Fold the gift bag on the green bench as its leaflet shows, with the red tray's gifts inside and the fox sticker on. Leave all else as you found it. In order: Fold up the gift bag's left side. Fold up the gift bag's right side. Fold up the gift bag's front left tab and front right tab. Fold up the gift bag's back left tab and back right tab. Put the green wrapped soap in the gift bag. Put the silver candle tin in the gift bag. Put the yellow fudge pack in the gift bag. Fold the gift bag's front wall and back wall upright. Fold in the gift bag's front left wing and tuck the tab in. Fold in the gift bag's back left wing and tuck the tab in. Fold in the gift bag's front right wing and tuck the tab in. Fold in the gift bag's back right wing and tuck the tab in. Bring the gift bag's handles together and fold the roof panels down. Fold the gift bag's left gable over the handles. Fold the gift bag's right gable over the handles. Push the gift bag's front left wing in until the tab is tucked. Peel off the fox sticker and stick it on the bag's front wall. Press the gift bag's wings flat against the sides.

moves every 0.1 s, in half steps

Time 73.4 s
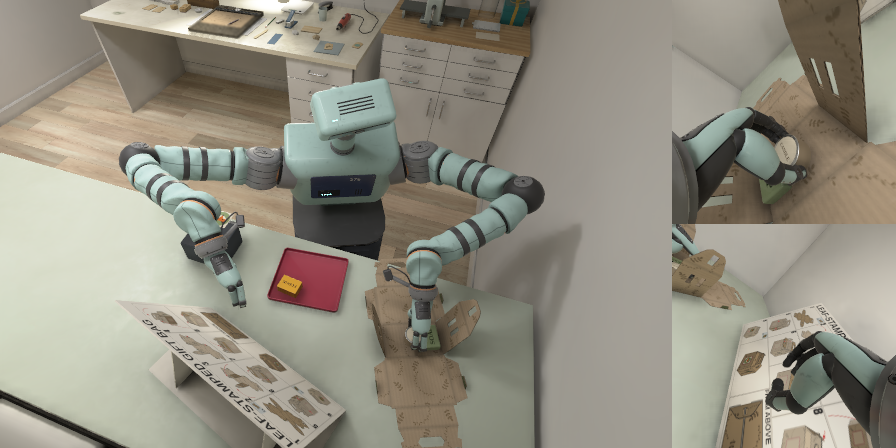C549 R452675349512597478547475415011t514523591i514556591m506537562e383648429 L551712345500600496495504600039t513488604i518436605m503436606e613650407

L501498503
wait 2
Lt500494499i500504499m500502499
L502496501t499500500i500501500m500501500
Lt500501500i500499500m500499500
Lt500501500i500498500m500498500
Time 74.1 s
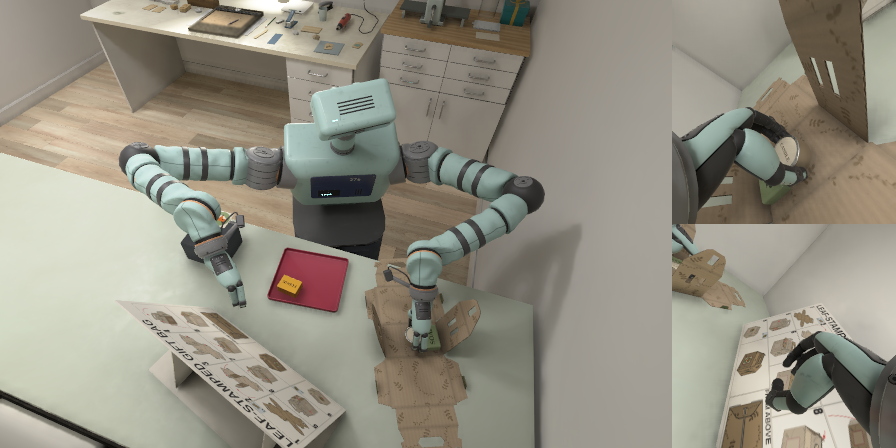C549 R452675349512597479547475415011t514523591i514556591m506537562e383648429 L551712345500600496494504600042t512490604i518435605m503435606e613650407

Lt500501500i500497500m500497500
L502494501t500502500i500497500m500497500
L501476503t500508500i500492500m500491500
L499458506500504500500t500512500i500487500m500487500
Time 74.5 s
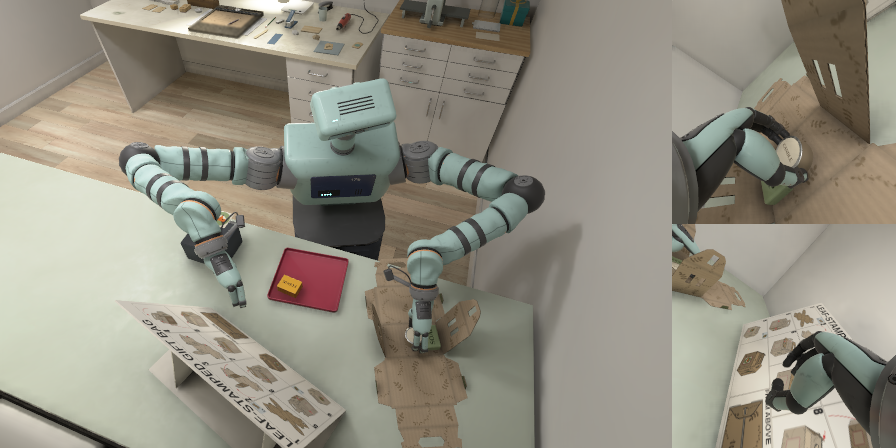C549 R452675349512597479547475415011t514523591i514556591m506537562e383648429 L551710345500600496494504600049t512492604i518431605m503431606e613649407

L496452524500516500500t500512500i500487500m500487500
L489454545500532500500t500507500
L477464562500548500500
L466474572500560500500
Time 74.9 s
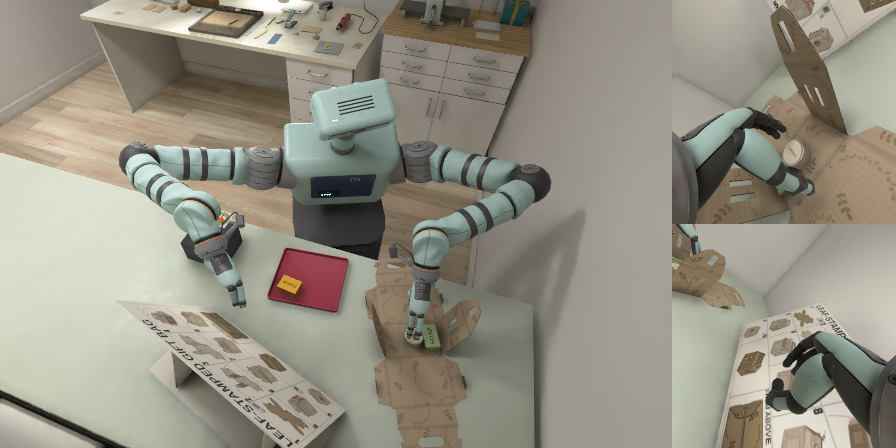C549 R452675349512597478547475415011t514523591i514556591m506537562e383648429 L548701354499600496518504598072t512503605i518418605m503418606e618646414

L453482571500564500500
L442484566500566500500e503502503
L430486559502566501500e490498489
L420486552502564501500
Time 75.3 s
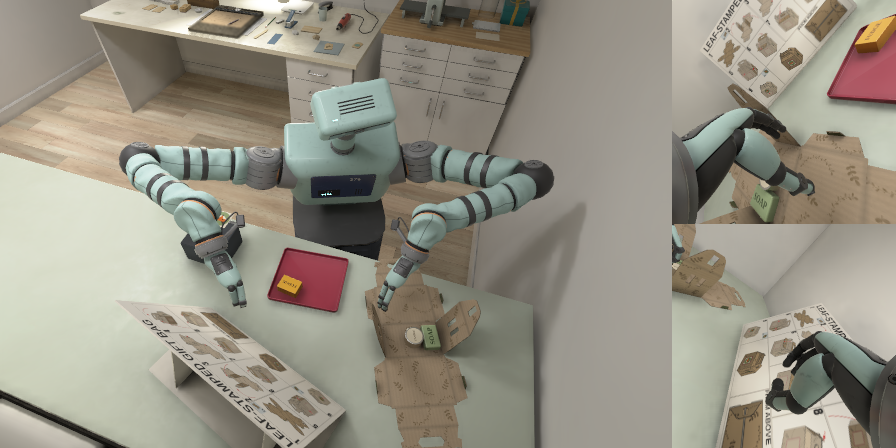C549 R452675349512597479547475415011t514523591i514556591m506537562e383648429 L535697368498600496563504578073t512503605i518418605m503418606e620646415

L412488544502564501500
L407490537502566501500
L401492530500566500500
L395492525499564502500
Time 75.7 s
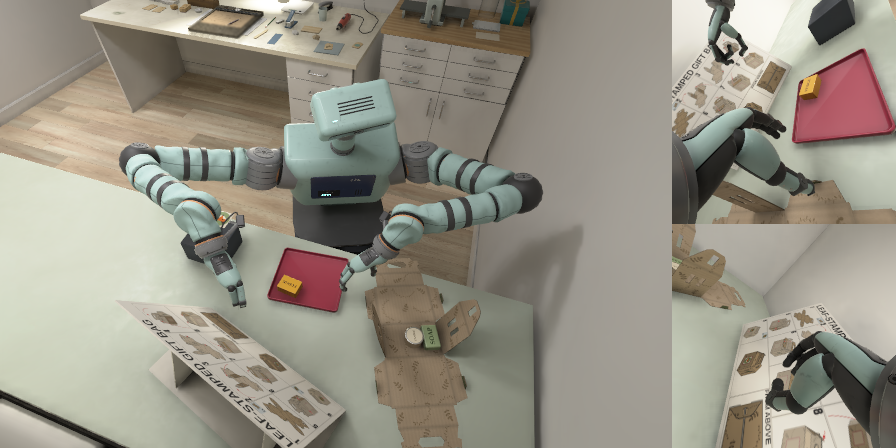C549 R452675349512597478547475415011t514523591i514556591m506537562e383648429 L515695376498600498592503538073t512503605i518418605m503418606e609648404

L390494521501564503500
L388496516502564501500
L388494511500564500500
L390496510499564502500
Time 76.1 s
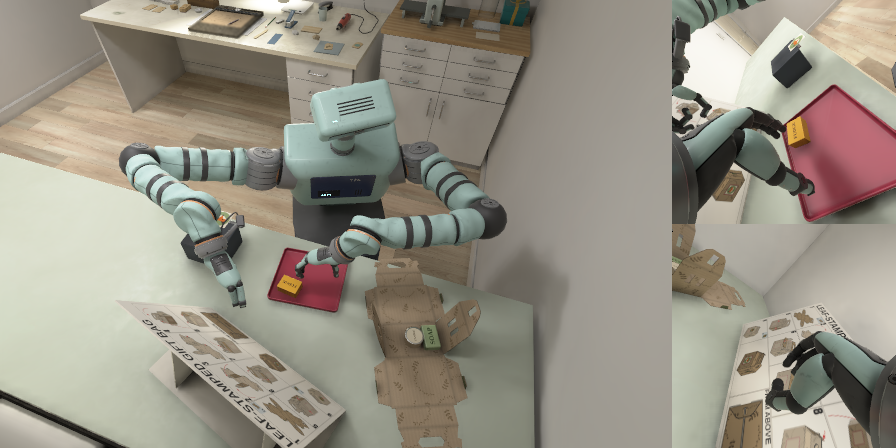C549 R452675349512597479547475415011t514523591i514556591m506537562e383648429 L490694379498600500599503489073t512503605i518418605m503418606e585655390

L406508509499554502500
L430518506499542502500
L463512503499524502500
L490504502
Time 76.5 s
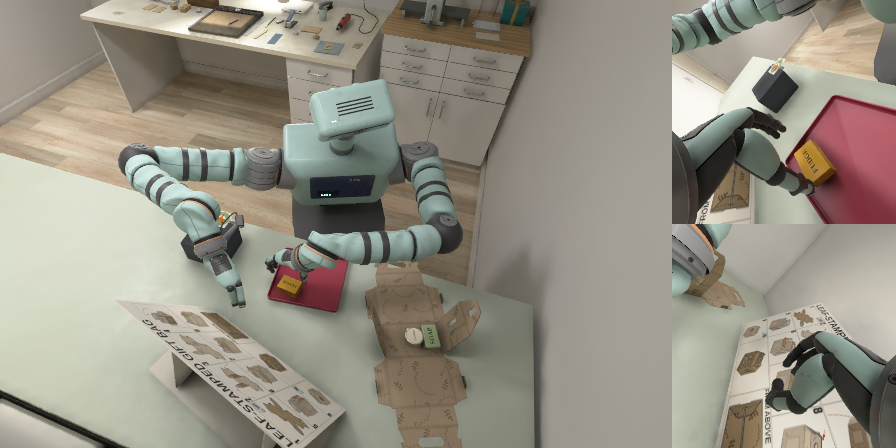C549 R452675349512597479547475415011t514523591i514556591m506537562e383648429 L474697380497600502591503458073t512503605i518418605m503418606e565663387

hold
hold
L504520502
L505542502498498499500e510522498
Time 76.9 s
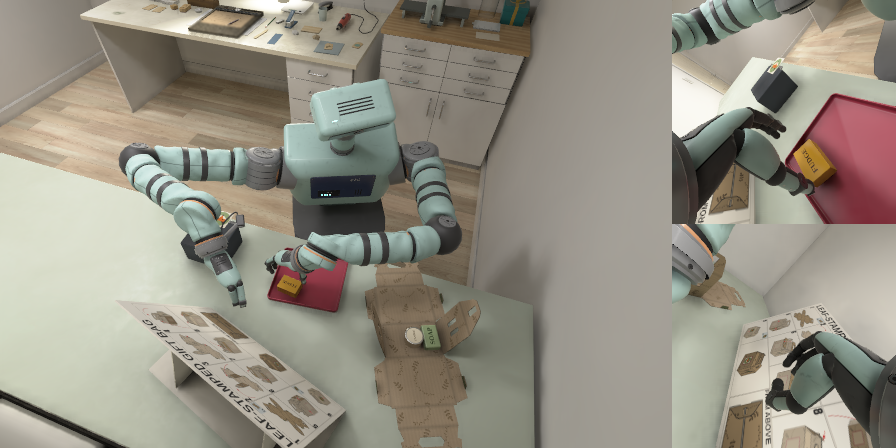C549 R452675349512597478547475415011t514523591i514556591m506537562e383648429 L474699380497600502591503458073t512503605i518418605m503418606e565664387

L505544502497496501500e510522498
L503538503
L501532503
L501526503
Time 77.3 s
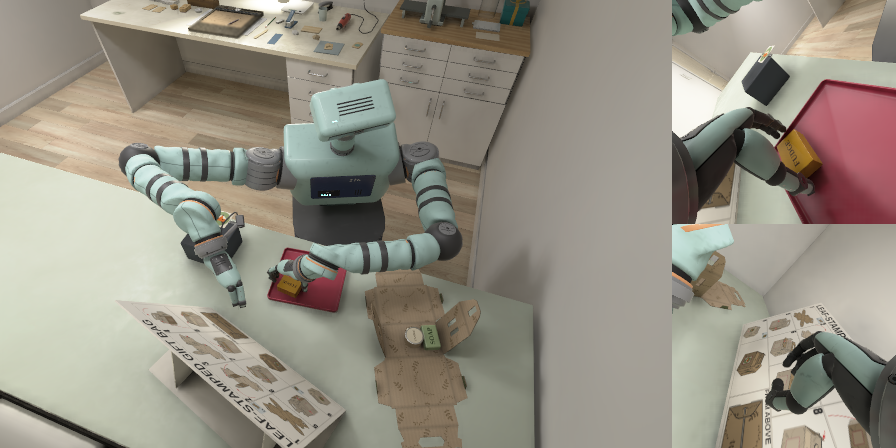C549 R452675349512597478547475415011t514523591i514556591m506537562e383648429 L474709380497600501591503460073t512503605i518418605m503418606e566669386

L501514503500500500500
hold
hold
hold
Lt500495500i500506500m501505500
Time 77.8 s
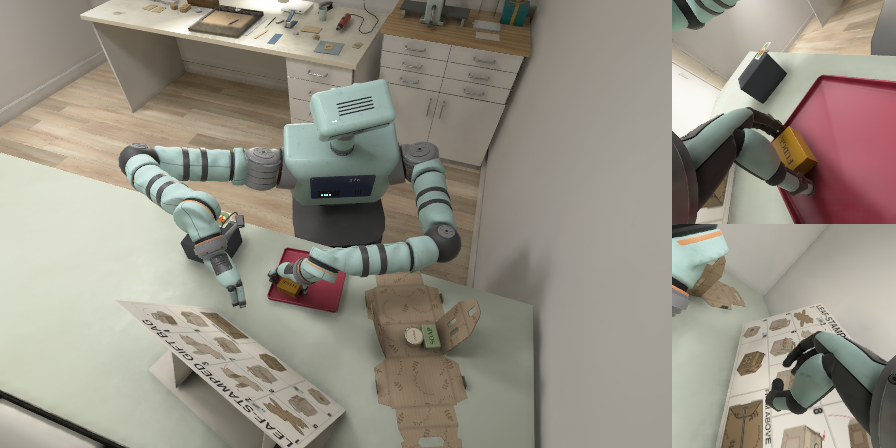C549 R452675349512597478547475415011t514523591i514556591m506537562e383648429 L474711380497600501591503460073t512503605i518418605m503418606e566670386

Lt500489500i500511500m501511500
Lt500489500i500512500m500511500
Lt500490500i500510500m500511500
Lt500497500i500505500m500505500
